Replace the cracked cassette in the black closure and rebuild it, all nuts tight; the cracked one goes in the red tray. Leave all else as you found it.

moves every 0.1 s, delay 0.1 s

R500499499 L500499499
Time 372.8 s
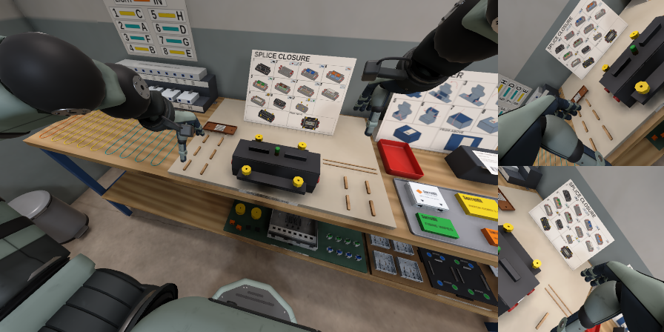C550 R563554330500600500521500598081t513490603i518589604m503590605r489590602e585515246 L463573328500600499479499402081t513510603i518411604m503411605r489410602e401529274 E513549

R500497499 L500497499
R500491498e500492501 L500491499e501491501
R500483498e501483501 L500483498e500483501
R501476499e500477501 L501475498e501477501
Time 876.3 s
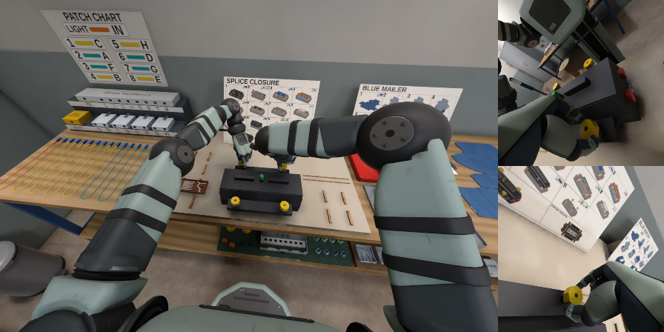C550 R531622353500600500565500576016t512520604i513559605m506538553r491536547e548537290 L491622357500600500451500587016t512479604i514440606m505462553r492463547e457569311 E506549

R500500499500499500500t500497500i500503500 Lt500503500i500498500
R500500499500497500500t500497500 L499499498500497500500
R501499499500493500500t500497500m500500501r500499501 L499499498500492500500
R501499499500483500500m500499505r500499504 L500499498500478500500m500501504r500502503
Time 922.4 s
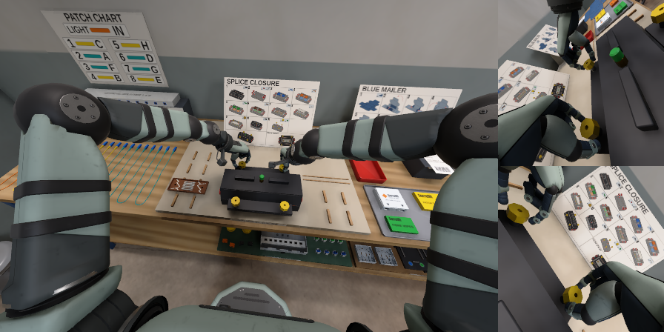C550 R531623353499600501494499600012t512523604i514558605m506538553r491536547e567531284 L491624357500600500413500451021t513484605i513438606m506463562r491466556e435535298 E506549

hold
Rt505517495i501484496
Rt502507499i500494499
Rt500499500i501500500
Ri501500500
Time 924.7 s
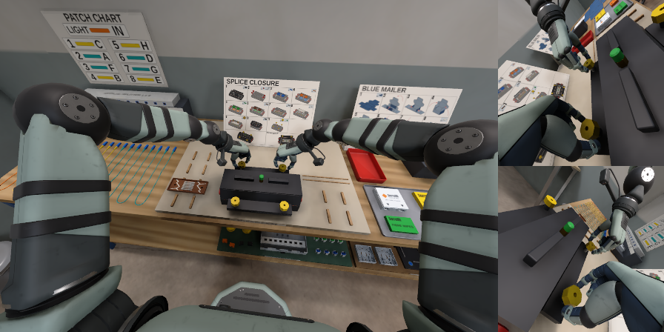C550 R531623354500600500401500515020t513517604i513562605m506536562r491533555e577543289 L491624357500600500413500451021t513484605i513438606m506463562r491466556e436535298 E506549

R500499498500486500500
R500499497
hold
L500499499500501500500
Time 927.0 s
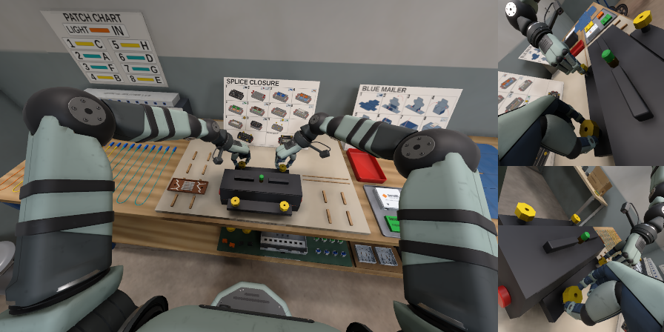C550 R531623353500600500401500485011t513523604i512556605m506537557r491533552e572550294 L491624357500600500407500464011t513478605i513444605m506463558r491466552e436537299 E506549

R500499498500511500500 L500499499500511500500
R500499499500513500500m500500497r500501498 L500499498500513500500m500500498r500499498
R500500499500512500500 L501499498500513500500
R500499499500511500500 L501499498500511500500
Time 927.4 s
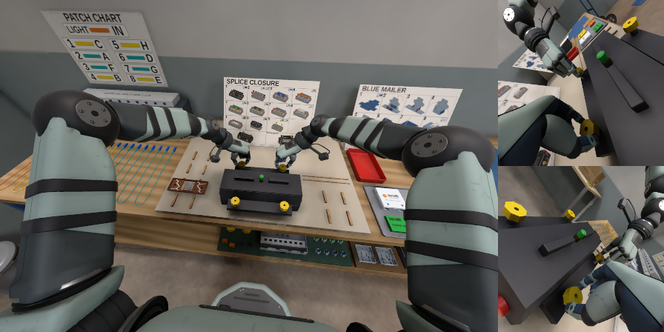C550 R531623353500600499400500500011t510523604i513556605m506537554r491534550e574546292 L491624357500600500403500477011t515477605i512444605m506463555r491465549e436539301 E506549

R501499499501511500500t508533485m500501499r500501498 L501499498500511500500t500466484m500500498r500499498
R501500500501510500500 L501499497500510500500
R501500500500508500500 L501499497500508500500
R501499500500506500500 L501499497500506500500
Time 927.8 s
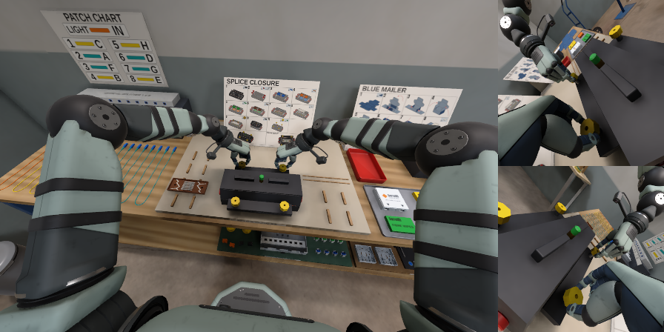C550 R531623353500600500401500512011t508523604i513556605m506537553r491535548e576544290 L491624357500600500400500490011t517477604i512444605m506463554r491464548e437541302 E506549

R501499500500505500500t511533485r500501499 L501499497500504500500
L501499497500503500500t497467484m500499499
R501500500501503500500 L501499497500503500500
R501500500501503499500 L501499497500504500500
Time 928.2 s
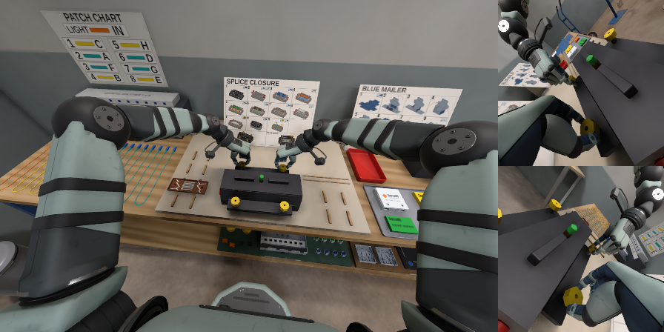C550 R531623353500600499402500518012t508523604i513556605m506538553r491536547e576543290 L491624357500600500400500496011t517477604i512444605m506463553r491464547e438542302 E506549

R501500500500503499500t512533484i506468484
R501500500500503500500 L501499497499503500500
R501500500500503500500 L501499497499503500500
R501500499501503500500e504503500 L501499497500504500500t496467485i507535482
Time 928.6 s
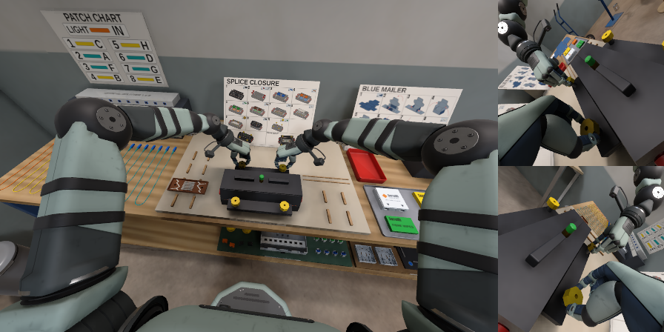C550 R531623353500600499402500522012t508522604i513556605m506538553r491536547e577543289 L491624357500600500400500499012t517477604i512444605m506462552r491464547e438543303 E506549

R501500499501504500500 L501499497500504500500
R501500499500504500500t513534485i506469485 L501499497500503500500
L501499497500503500500
R501500500500503499500 L501499497500503500500t495466484
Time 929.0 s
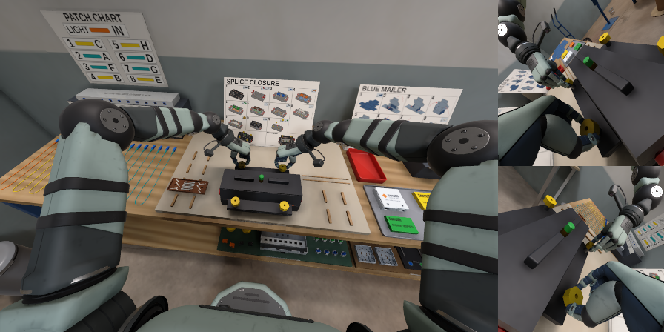C550 R531623353500600500403500525012t509523604i513556605m506538553r491536547e578543289 L491624357500600500400500503012t517477604i512444605m506462552r491464547e438543303 E506549

R501500499500503500500 L501499497500503500500
R501500499500504500500 L501499497500503500500
L501499498499504500500
R501500499501503500500
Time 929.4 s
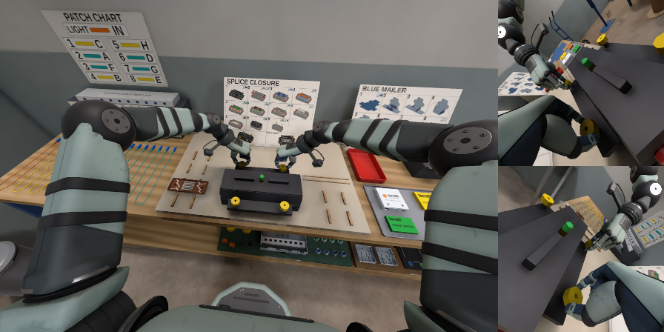C550 R531623353500600499404500528012t510522604i513556605m506538553r491536547e578542288 L491624357500600500400500506012t515477604i512444606m506462552r491464547e439544303 E506549

R501500499501503500500 L501499498500503500500
R501500499500504500500t513534484 L501499497500503500500t495467484i507535481
R501500499500504500500 L501499498500504500500
R501500499500503500500 L501499498500504500500
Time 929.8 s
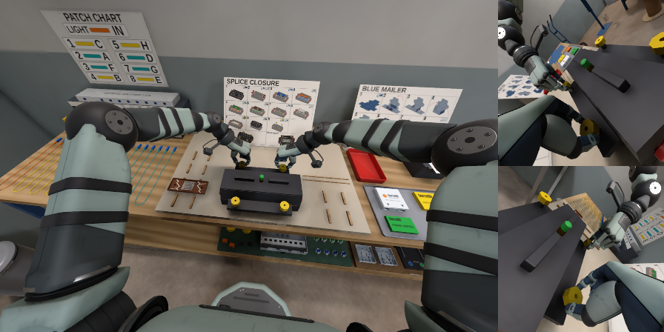C550 R531623353500600500405500532012t510522604i513556605m506538553r491536547e578542288 L491624357500600500400500510012t515477604i512444605m506462552r491464547e439545304 E506549

R501500499500503500500 L501499498500503500500
R500500499500503500500 L500499498500503500500
R501500499500504500500 L501499498500503500500
L501499498500503500500
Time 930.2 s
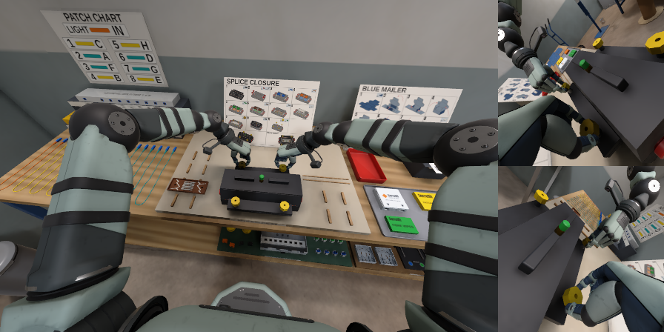C550 R531623353500600500406500535012t510522604i513556605m506538553r491536547e579541288 L491624357500600500401500514012t515477604i512444605m506462552r491464547e440546304 E506549

R501500499500503500500 L501499498500504500500
R501500499500504500500 L501499498500504500500t494466484
R501500499500504500500 L501499498500503500500
R500500499500503500500t513535483 L501499498500503500500
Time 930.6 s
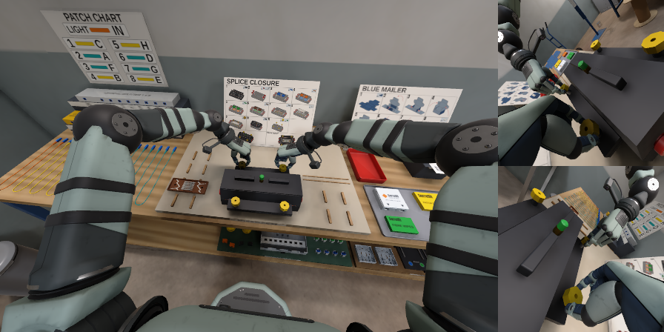C550 R531623353500600500408500538012t510522604i513556605m506538553r491536547e579541287 L491624357500600500401500517012t515478604i512444605m506462552r491464547e440546305 E506549

R500500499500503500500 L501499498500504500500
R501499499500500500500 L500499499500500500500
hold
R500500499
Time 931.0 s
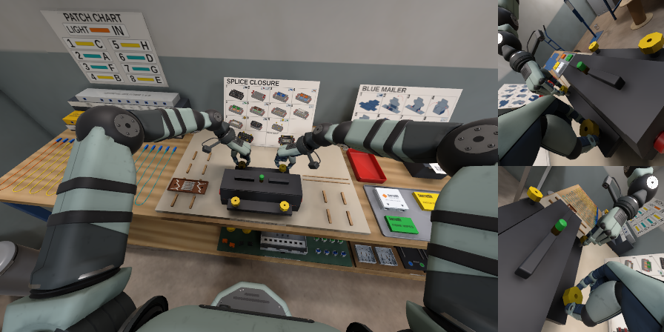C550 R531623353500600499408500540012t510522604i513556605m506538553r491536547e579541287 L491624357500600499402500518012t514478604i512444605m506462552r491464547e440547305 E506549

hold
Rt514535483i506470486
Rt514533485i506471487 Lt496468485i506534482
Rt507517495i502485495 Lt496484495i503518494
Rt499500500i501500500 Lt499500500i500500501
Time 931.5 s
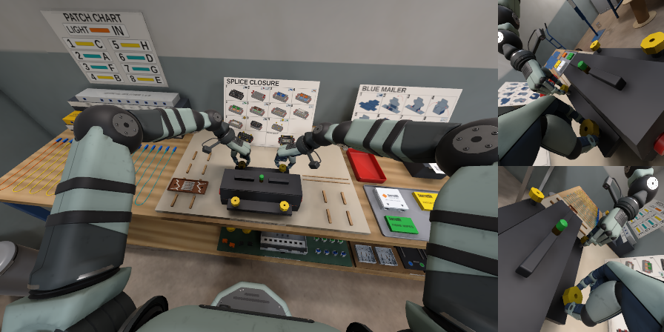C550 R531623353500600499408500539013t511522604i512556605m506538553r491536547e579541287 L491624357500600499401500517012t514478604i512444606m506462552r491464547e440547305 E506549

Ri501500500 Lt500501500i500499500
Rt501499500i500501500
Lt499500499i500500499
Rt501499500i499501500 Lt499501500i500499500
Rt501495500i499504500m500500501r500500501 Lt499505500i501495500m500500501r500500501
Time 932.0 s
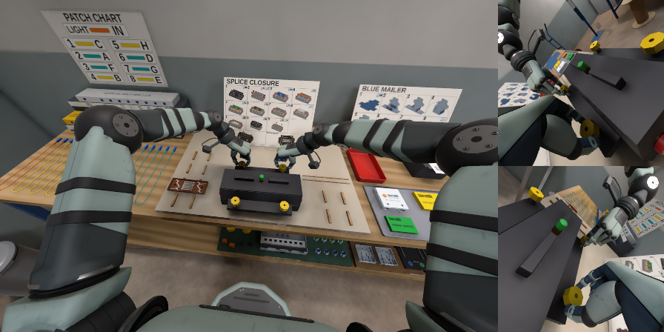C550 R531623353500600499408500540016t510520604i513559605m506538553r491536547e579541287 L491624357500600499402500518016t514480604i512441606m506462552r491464547e440547305 E506549

Rt502490500i500509500m500499504r500499504 Lt498508500i500492500m500501505r500501504
Ri500510500m500499506r500499504 Lt498509500i500491500m500502506r500501504
Rt501495500i500506500m500499506r500499504 Lt499505500i500495500m500501506r500501505
Ri500501500m499500505r500499504 Lm499500505r500501504
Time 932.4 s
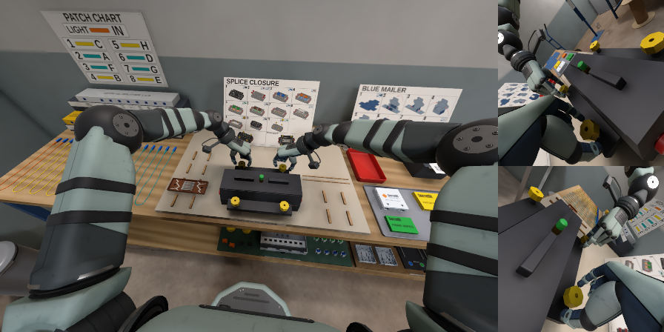C550 R531623353500600499408500540029t512511604i513569605m506536559r491535551e579541287 L491624357500600499402500518028t513489605i512432606m506464558r491465552e440547305 E506549

Rt501500500r500499504 Lr500501504
R500496499m500500502r500499503 L500497498m500500502
R500493499m500500501 L500492498m500500501
R503485496500502500500r500500501 L495483497500494500500m500500501
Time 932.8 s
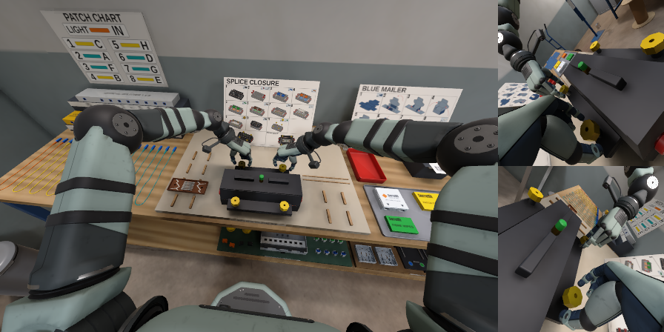C550 R531622353500600499408500540029t513511604i513568606m505536562r491534555e579541287 L491623357500600499402500518029t513489605i512432606m505464561r491466555e440547305 E506549

R507478492500505500500 L487474495500486500500
R515473485500510500500 L473473491500477500500
R524473478500514500500 L460479488501469500500
R531476473500517500500 L451488485500463500500
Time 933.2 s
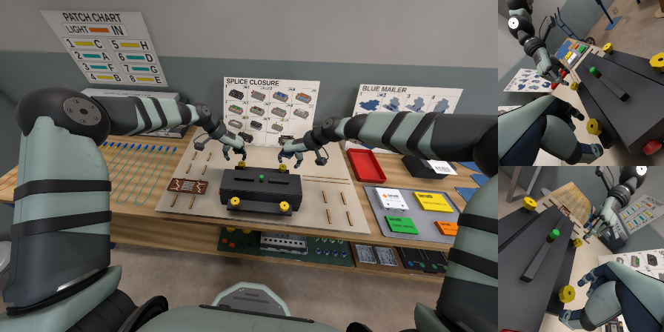C550 R535613349500600499413500549029t513511604i513568606m505536562r491534555e581534281 L484614355500600499400500494029t513489605i512432606m505463562r491466556e434537298 E506549

R535480470500519500500 L447494484500462500500
R537483469500519500500 L446498485500462501500
R537485469500519500500 L445500485500462501500
R538485469500519499500 L447502485500462500500
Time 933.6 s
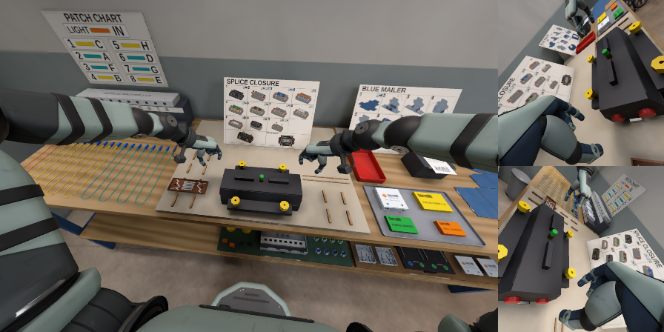C550 R551605338499600500429499570029t513511604i513568606m505536562r491534555e592526265 L462612349500600500418500442029t513489605i512432606m505463562r491466556e419525283 E506549

R538485468500519499500e519494455 L450506485500462500500
R534486470499517500500 L460513488500465501500
R529488475499514500500e519505465 L473522492500470501500
R526489479499513500500e536529471 L483527495500474501500
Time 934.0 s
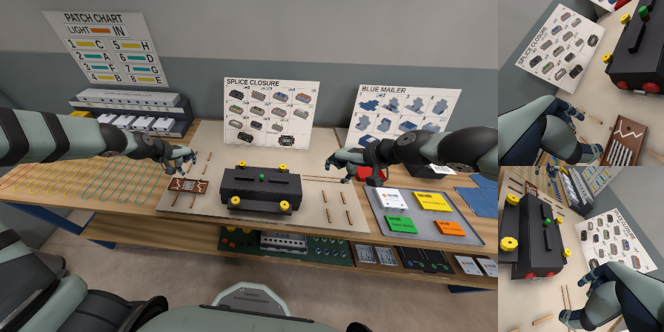C549 R566599326499600500449500586029t513511604i513568606m505536562r491534555e601523246 L444616344500600500459500409029t513489605i512432606m505463562r491466556e412522273 E506549

R528489478499514499500e550554476 L488527497500478500500
R533487473500516499500e547564480 L492524497500482500500
R530488474500514499500e531550485 L496515497501488500500
R521491480500510499500e515530492 L498506497
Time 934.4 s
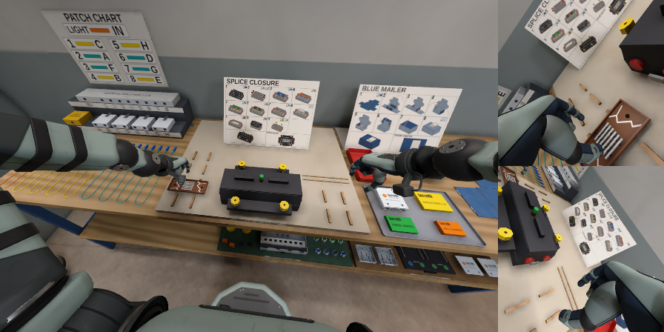C550 R579595315499600501471499596029t513511604i513568606m505536562r491534555e620546233 L438627342500600500489500401029t513489605i512432606m505463562r491466556e413524278 E506549

R510494489499506499500e506513497
hold
hold
hold
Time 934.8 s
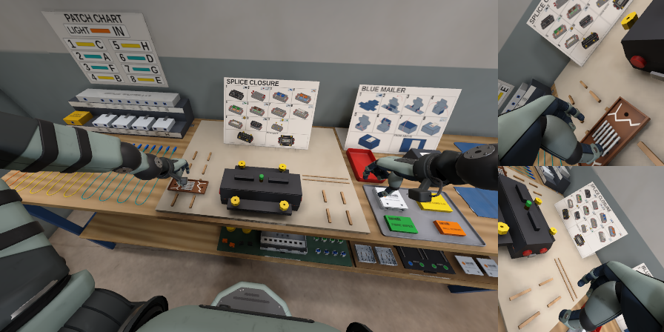C550 R582593313500600500476500597029t513511604i513568606m505536562r491534555e622550232 L439628342500600500490500401029t513489605i512432606m505463562r491466556e414524279 E506549

hold
hold
hold
hold
R499499500
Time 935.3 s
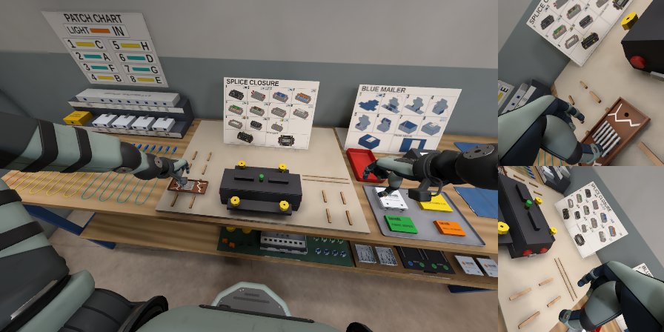C550 R582593313500600500476500597029t513511604i513568606m505536562r491534555e622550232 L439628342500600500490500401029t513489605i512432606m505463562r491466556e414524279 E506549

hold
R499499499
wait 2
Lt500503501i501496501m500500506
Lt500510501i503488501m499493524
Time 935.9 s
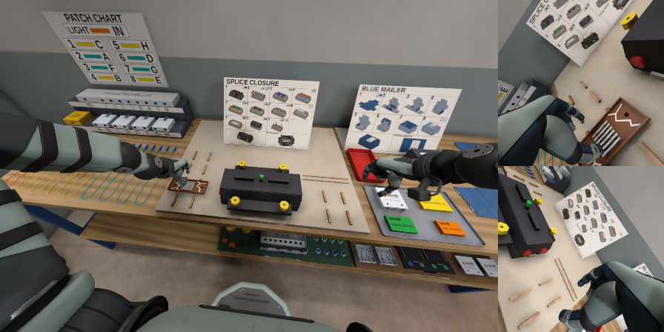C550 R582593313500600500476500597029t513511604i513568606m505536562r491534555e622549232 L439628342500600500490500401029t513489605i512432606m505463562r491466556e414524279 E506549

Lt500517499i505483499m499470538
Lt500517498i505484498m500457535
Lt500512498i505490498m501458518
Lm501474504
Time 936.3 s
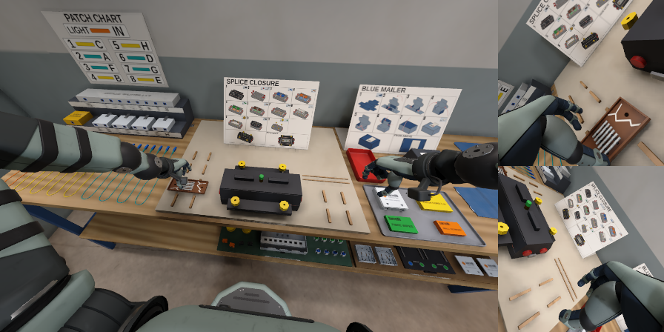C550 R582593313500600500476500597029t513511604i513568606m505536562r491534555e622549232 L439628342500600500490500401073t512507604i518413605m504431605r491466556e414524279 E506549

Lm501486500
hold
L500501499t500498501i500505501m500503500
L499505499t500496501i500508501m500504499
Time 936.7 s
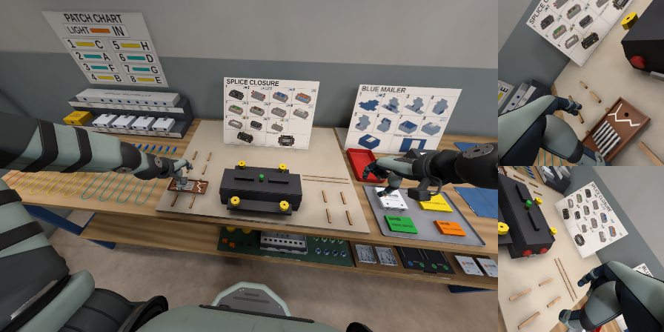C550 R582593313500600500476500597029t513511604i513568606m505536562r491534555e622549232 L439628342500600500490500401081t512510603i520411604m505411606r491466556e414525279 E506549

L499509498t500496501
L499513498t500495501i500504500m500504500
L500516498m500505500e496512511
L500517499500501500500
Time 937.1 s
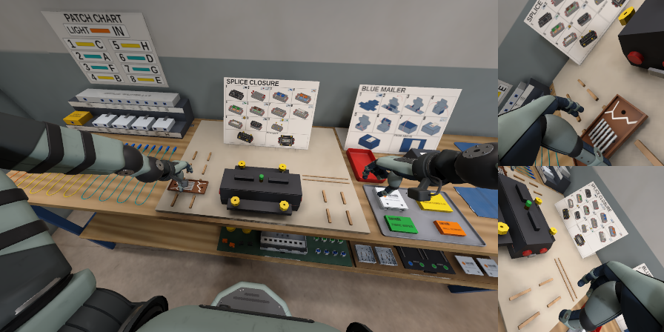C550 R582593313500600500476500597029t513511604i513568606m505536562r491534555e622549233 L438631342500600500490500401076t512506604i520419605m505416605r491466556e414526281 E506549

L499515499
L499512499500500500500
L499508499t500498499
L500504499t500499499i500501500
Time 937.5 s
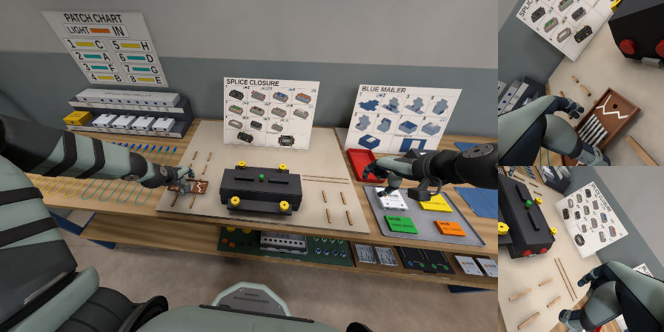C550 R582593313500600500476500597029t513511604i513568606m505536562r491534555e622549232 L438638342500600500489500401071t513503605i520420605m505420605r491466556e412531285 E506549

Lt500493501i500505500m500505500r500500499
Lt500499500i500500501m500500501r501500500
Li500499500m500499500
Lt500501499i500503500m500502500
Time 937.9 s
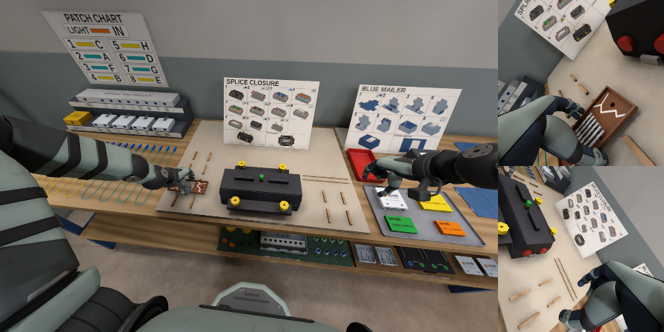C550 R582593313500600500476500597029t513511604i513568606m505536562r491534555e622549232 L439639342500600500489500401064t513499605i520422606m505422605r492466555e412532285 E506549

Lt500497500i500503500m500504500
L499499499t500496500i500504500m500505500r499500500
Lt500495500i500503500m500505500
Lt500496500m500505500
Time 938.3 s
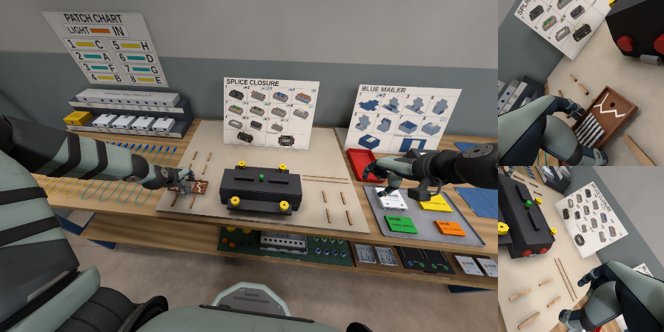C550 R582593313500600500476500597029t513511604i513568606m505536562r491534555e622549232 L438639342500600500489500401059t513497605i520425606m505425605r492466555e412532285 E506549

Lt500496500i500503500m500505500
Lt500501500i500504500m500500499
Lm500499500
Lt500497500i500499500m500501500
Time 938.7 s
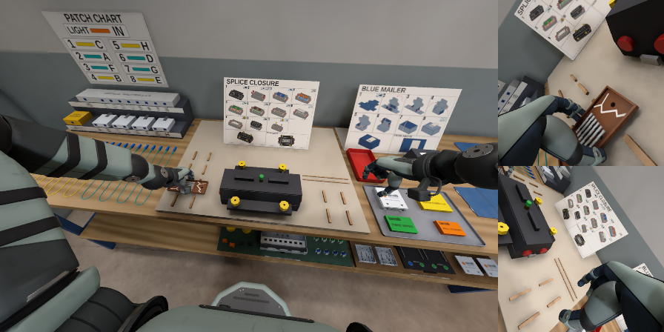C550 R582593313500600500476500597029t513511604i513568606m505536562r491534555e622549232 L438639342500600500489500401056t513497605i520428606m505428605r491466555e412532285 E506549

Lt500491500i499500500m500504500r500500499
Lt500486500i500503500m500506499r500500497
Li500505500m500506499
Li500506500m500507499
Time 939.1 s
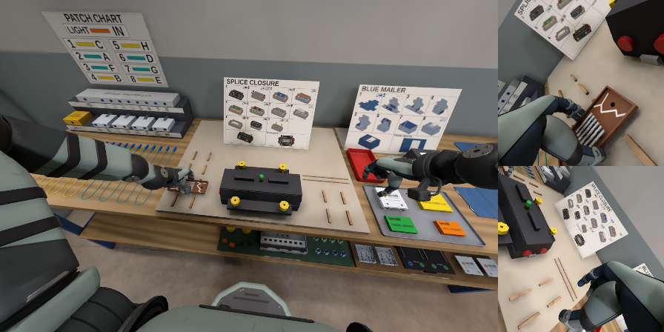C550 R582593313500600500476500597029t513511604i513568606m505536562r491534555e622549232 L438639342500600500489500401054t513494605i520427606m505428605r491466554e412532285 E506549

Lm500508499r500500498
L499500500r500500498
Lm500507499r500500498
Lt501488499r500500498
hold
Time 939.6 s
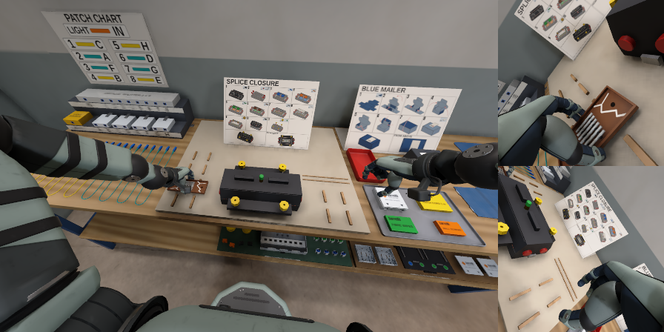C550 R582593313500600500476500597029t513511604i513568606m505536562r491534555e622549232 L438639342500600500489500401054t513494605i520428606m505428605r491466550e412532285 E506549

Lr500499498
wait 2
Lr500499499
L500499499
L500497499
L500493499
L500485498500501500500
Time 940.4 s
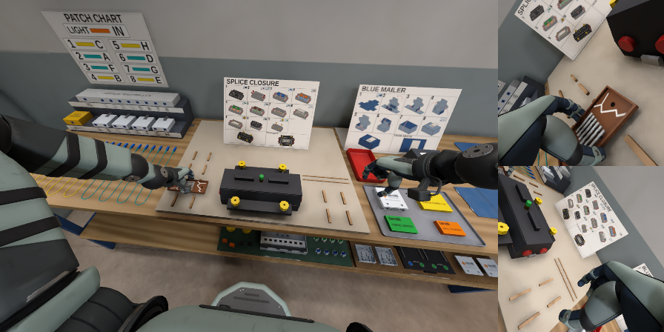C550 R582593313500600500476500597029t513511604i513568606m505536562r491534555e622549232 L438638342500600500489500401054t513494604i520428606m505428605r491465548e412532285 E506549

L501475497500504500500
L503462496500509500500
L505452495500512500500
L506447494500514500500
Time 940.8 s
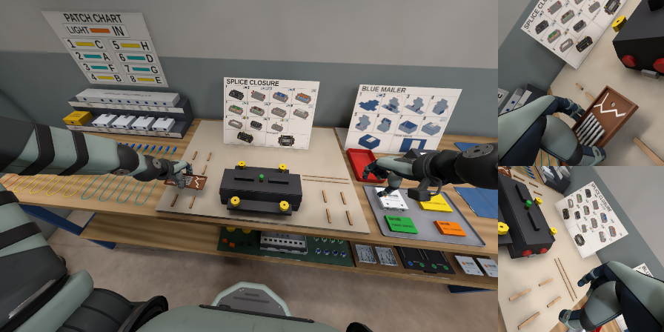C550 R582593313500600500476500597029t513511604i513568606m505536562r491534555e622549232 L439626341500600500481500402054t513494604i520428606m505428605r491465548e412526278 E506549

L508448493500516501500
L513455490500516500500
L519466486499515500500e489497478
L526481481499514500500e476511488
